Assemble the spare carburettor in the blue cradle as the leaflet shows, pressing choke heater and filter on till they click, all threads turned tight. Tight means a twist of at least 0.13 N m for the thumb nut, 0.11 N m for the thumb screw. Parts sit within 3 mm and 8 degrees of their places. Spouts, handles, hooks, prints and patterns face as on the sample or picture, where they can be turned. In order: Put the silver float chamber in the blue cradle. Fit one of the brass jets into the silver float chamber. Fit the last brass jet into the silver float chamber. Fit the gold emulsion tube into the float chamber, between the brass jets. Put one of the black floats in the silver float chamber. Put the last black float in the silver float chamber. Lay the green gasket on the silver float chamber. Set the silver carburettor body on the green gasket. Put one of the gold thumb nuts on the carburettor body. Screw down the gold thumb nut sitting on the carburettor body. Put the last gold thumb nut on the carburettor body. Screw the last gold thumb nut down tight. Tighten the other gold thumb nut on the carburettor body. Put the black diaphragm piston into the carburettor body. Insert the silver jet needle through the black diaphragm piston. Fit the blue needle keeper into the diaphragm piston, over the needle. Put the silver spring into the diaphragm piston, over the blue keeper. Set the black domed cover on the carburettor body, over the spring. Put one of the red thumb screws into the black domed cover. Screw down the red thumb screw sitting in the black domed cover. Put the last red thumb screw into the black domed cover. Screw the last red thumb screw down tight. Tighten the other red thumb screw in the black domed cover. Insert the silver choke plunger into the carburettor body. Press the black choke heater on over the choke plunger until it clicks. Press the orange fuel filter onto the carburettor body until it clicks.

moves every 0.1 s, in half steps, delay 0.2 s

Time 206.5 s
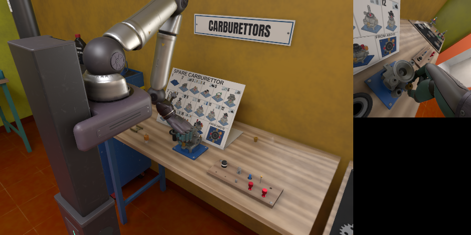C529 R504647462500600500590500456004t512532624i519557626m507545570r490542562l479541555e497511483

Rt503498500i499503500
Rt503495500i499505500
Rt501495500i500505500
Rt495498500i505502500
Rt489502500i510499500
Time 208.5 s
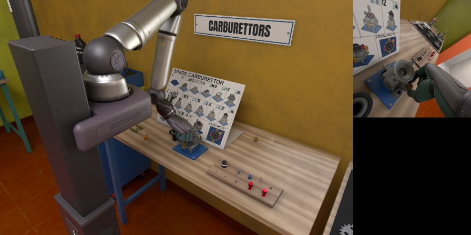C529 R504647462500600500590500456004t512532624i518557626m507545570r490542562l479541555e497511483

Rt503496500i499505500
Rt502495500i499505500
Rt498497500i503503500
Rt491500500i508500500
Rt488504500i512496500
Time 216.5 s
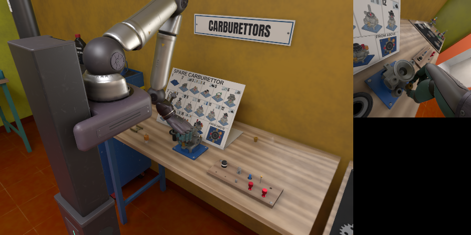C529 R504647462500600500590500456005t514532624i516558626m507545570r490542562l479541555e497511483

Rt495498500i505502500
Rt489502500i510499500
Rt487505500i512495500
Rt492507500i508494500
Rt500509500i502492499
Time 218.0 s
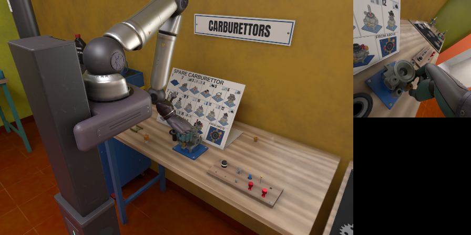C529 R505647462500600500590500456001t507535624i522556625m507545570r490542562l479541555e497511483

hold
Rt508510497i500490496
Rt507502499i499498499
Rt507495500i498505500
Rt507494500i499506500
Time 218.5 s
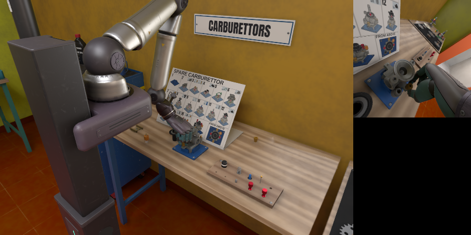C529 R504647462500600500590500456003t510533624i517557625m507545570r490542562l479541555e497511483

hold
hold
Rt499499500
Rt500501500
Ri500501500m500500501r500500501
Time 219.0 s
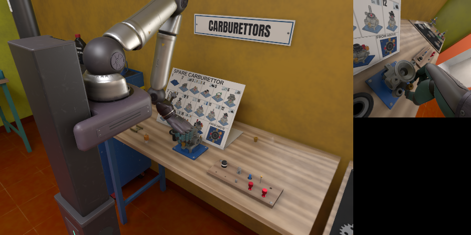C529 R504647463500600500590500456012t517527624i515563625m507545570r490542562l479541555e497511483

Rt499502500i500502500m500500502r500500502l500498503
hold
Rm499500502r500500502l500499503
Rr500499501
Rr500499501
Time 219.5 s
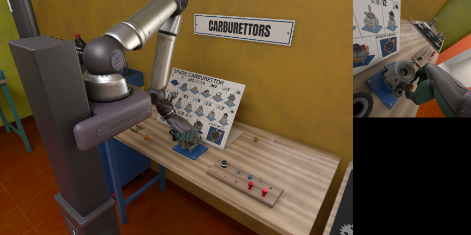C529 R504647462500600500590500456012t516528624i516564625m507545571r490542564l479539558e497511483

Rm500499501r500499501
hold
Rm500499501
Rt499498500i499503500
R500486498t499496500i499505500
R500464498
R500442498500496500500t500498500
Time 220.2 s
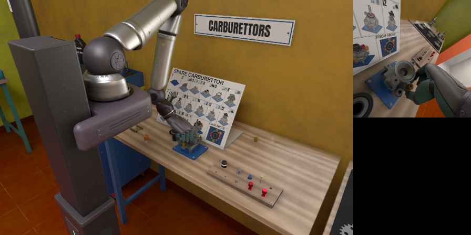C529 R504647462500600500590500456013t515527624i515566625m506544574r490541566l478539559e497510483

R502430498500488500500i500501500
R513426495500476500500
R532426495500464500500
R554438492500458500500
R574456492500454500500
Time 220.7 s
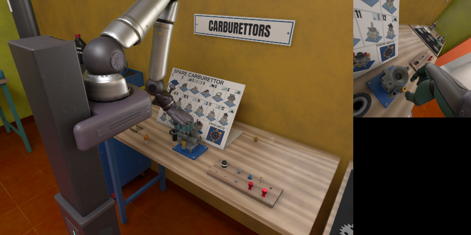C529 R506634462500600500594500465017t515524624i515569625m506544574r490541566l478539559e492494475

R586478492500454500500
R592494490500452500500
R592504490500452500500
R592510490502452500500
R591514493502452500500
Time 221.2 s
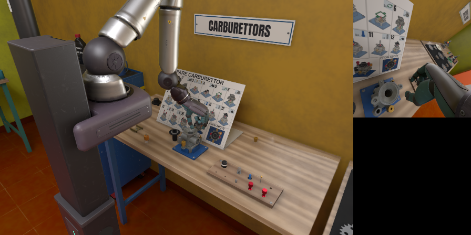C529 R523627461500600499600500499017t515524624i515569625m506544574r490541566l478539559e500488462

R591516493502452500500
R591516497502452500500
R592516499502454500500
R591518505500454500500
R590518509500452500500
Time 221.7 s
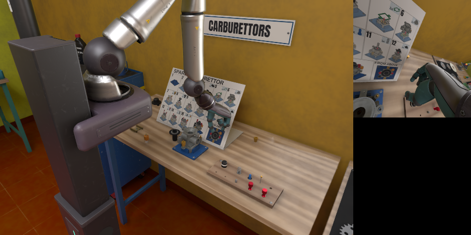C529 R543630461499600500594501535017t515524624i515569625m506544574r490541566l478539559e513492444

R587518516502452500500
R586520520502452500500
R582522529502452500500
R578524538502452498500
R573522546502452498500
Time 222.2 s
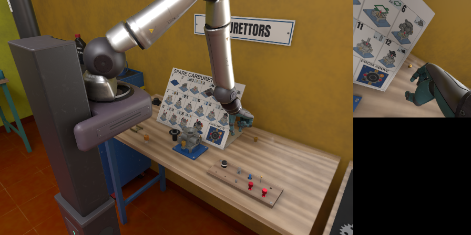C529 R563635464499600500575501566017t515524624i515569625m506544574r490541566l478539559e525502422

R571520552502454498500e528674328
R573518554502456498500e514696366
R566520559502456498500e508694433
R555526556502458500500e502668483
R545528548502462500500
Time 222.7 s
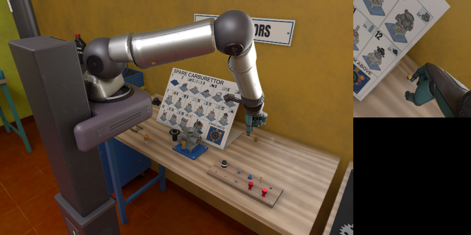C529 R580641475500600499547501588017t515524624i515569625m506544574r490541566l478539559e531538392

R532526536502470500500
R520526524502476500500
R509522514502482498500
R504518507500488498500
R499512504500492500500
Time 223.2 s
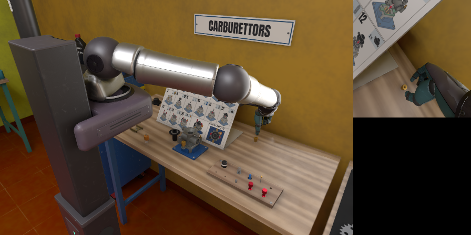C529 R588646483500600500525500597017t515524624i515569625m506544574r490541566l478539559e532557396

hold
hold
R498500498
hold
hold
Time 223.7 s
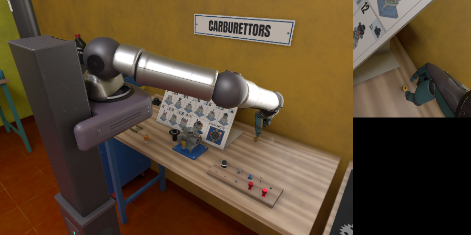C529 R589649484500600500519500598017t515524624i515569625m506544574r490541566l478539559e531561399

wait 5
R496496501
R497496503
hold
R496498501
hold
hold
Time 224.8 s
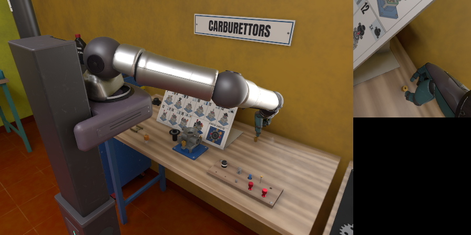C529 R589649484500600500519500598017t515524624i515569625m506544574r490541566l478539559e531561399

hold
R498508498
R498520498500500498500
R498532498
R498536500
R498534500
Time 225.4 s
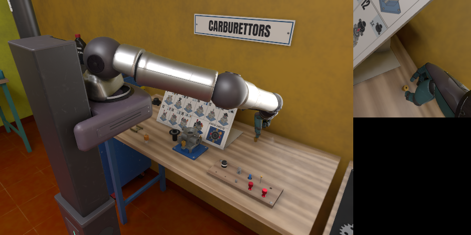C529 R589651484500600500519500598017t515524624i515569625m506544574r490541566l478539559e531562399

R496530501
hold
hold
R498500498
Rt500504500i500495500
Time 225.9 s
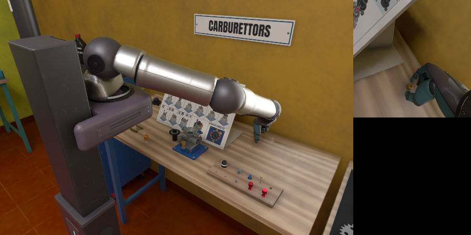C529 R589658484500600500519500598017t515524624i515569625m506544574r490541566l478539559e531567401

hold
Rt500504500i500495500
Rt500504500i500494500
Ri500494500
Rt500503500i501494500
Rt500503500
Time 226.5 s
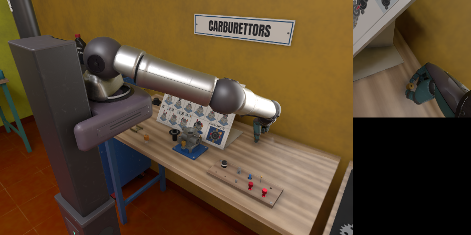C529 R589658484500600500519500598008t515530624i515562626m506544574r490541566l478539559e531567401

Ri500496498
Rt501507498i501492497m500500498r500500498l500500499
Rt501511496i502489496m500500497r500500497l501500497
hold
Rt501512497i501489497m500500497r500500497l501501497
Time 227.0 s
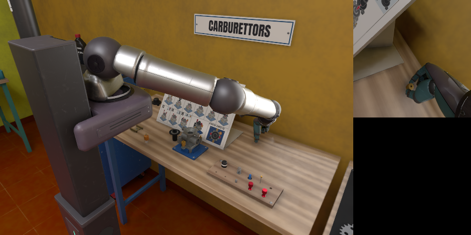C529 R589658484500600500519500598006t515531624i516559625m506544573r490541565l478539559e531567401

Rt501511497m500500497r500500497
Rm500500497l500500498
Rm500500497r500500497l500500498
hold
R498496500i502489496m500500497r500501497l500501498
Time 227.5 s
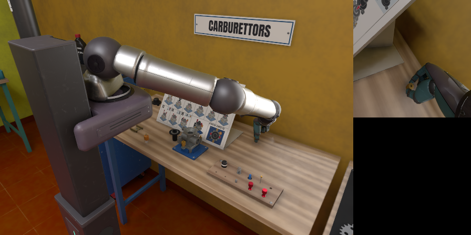C529 R589658484500600500519500598005t515532624i516559626m506544568r490540560l479540555e531567401

R498478498500496500500
R497458497500490500500m500500497l500501498
R490432482500478500500r500501499e500472471
R479418461500466500500e497468456
R466420436500458500500m500501499r499501499e488472435
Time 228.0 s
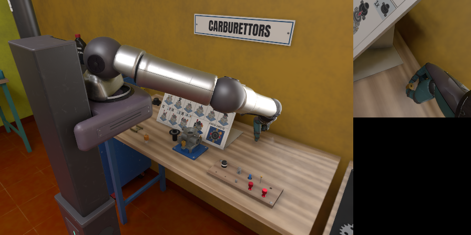C529 R589654484500600500516500599005t515531624i516558626m506544564r490541557l478541552e531564399

R455436414500454500500
R443460400500454500500
R433476400500454502500
R415486418500454502500
R396488447500454502500e468494437
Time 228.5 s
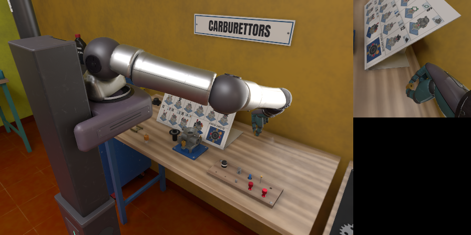C529 R582641470501600500487500599005t515531624i516558626m506545563r490542556l478541551e528559386

R384490482500452500500
R377490510500452500500
R378492533498452500500
R381492546498454502500e509490512
R385492556498454502500e516496527
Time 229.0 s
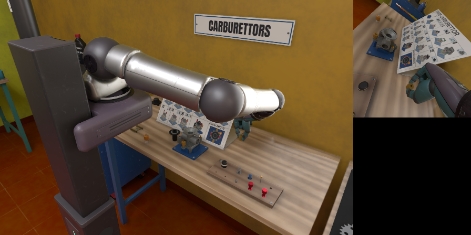C529 R558638460501600501450500587005t515531624i516558626m506545563r489542556l478541551e522555374

R388494559500454502500e521502539
R390496561500454500500e525500548
R392496560500456500500e526500554
R405500551500462500500e524502552
R421504542500468502500e518508547
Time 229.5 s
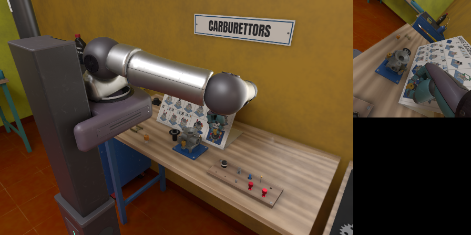C529 R533637473501600500423500564005t515531624i516558626m506545563r489542556l478541551e527555382

R447512528500476502500
R467520517500480500500
R483524508500488500500
R492522502500492500500
R496514499
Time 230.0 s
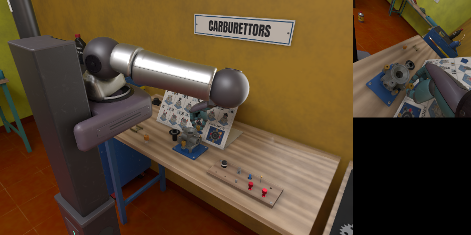C529 R520639480500600500411500546005t515531624i516558626m506545563r489542556l478541551e530557390

Rt502511497r500501500
hold
hold
hold
hold
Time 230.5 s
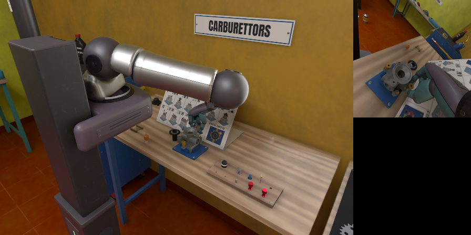C529 R519642480500600500410500544005t516531624i516558626m506545563r490543556l478541551e530558391

hold
R498500500
R498504500
R496508501
R496510501
R496510501
R498510500
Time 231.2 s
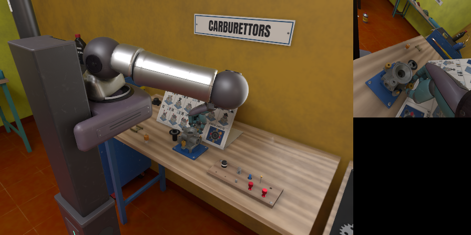C529 R519643480500600500410500544005t516531624i516558626m506545563r490543556l478541551e530558392

R498510498
R500510498
R500508498
hold
R500502498
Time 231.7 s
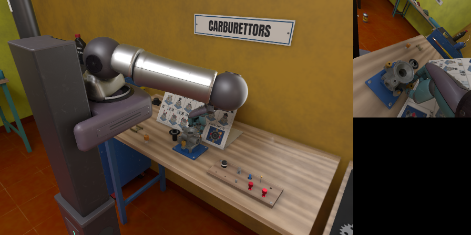C529 R519646480500600500410500544005t516531624i516558626m506545563r490543556l478541551e530560392

hold
hold
hold
hold
Rt501506498i501494498m500500501r500500501l500500501
Rt500496500i500504500m500500502r500499502l500499502
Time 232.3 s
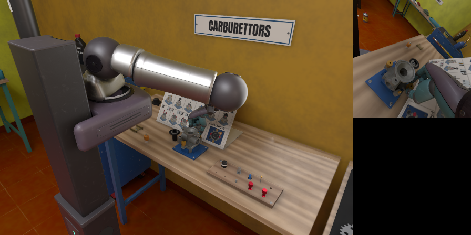C529 R519646480500600500410500544005t516531624i516559626m506545563r490543556l478541551e530560392

Rt498495500i501504500m500500503r500499502
Rt494497500i505503500r500500502l501499502
Rt490501500i510499500m500500502r500500502
Rt488505500i511495500m500500502r500500502l501500502
Rt492507500i507494500
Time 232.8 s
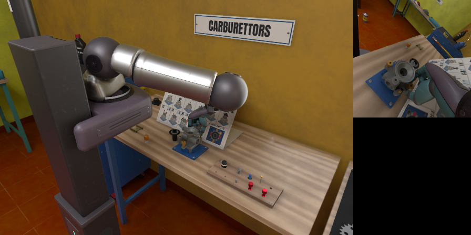C529 R519646480500600500410500544011t510528624i522562626m506545566r490542559l478540554e530560392

Rt500508500i501492499m500500502r500500501
Rt507511499i495488497
Rt510512498i494487496r500500501
Rt510507499i495491497l500500501
Rt510506499
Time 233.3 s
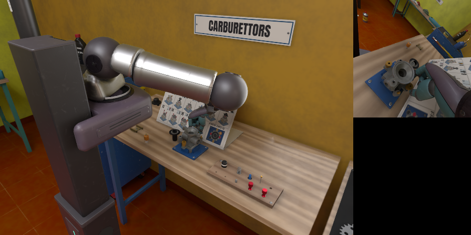C529 R519646481500600500410500544000t505537624i526554626m506545569r490542561l479540555e530560392

Rt510506498i495491496
Rt511507498m500500501
Rt511508497i495490495
Rt512509497
Rt511510496i496489495
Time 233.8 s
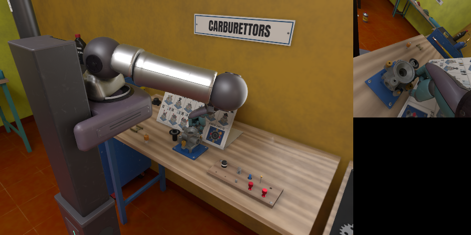C529 R519646481500600500410500544002t508534624i522557626m506545570r490542562l478540556e530560392

Rt511512496
Ri499487496r500499501
Rt505498500i499501500
Rt504495500i500504500
Rt503495500
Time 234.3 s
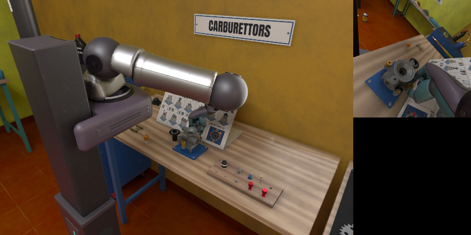C529 R519646481500600500410500544006t515532624i516559626m506545570r490541562l478540556e530560392

Rt497497500i503502500
Rt491500500i508500500
Rt487504500i512496500
Rt488506500i510495500
Rt496508500i504493499
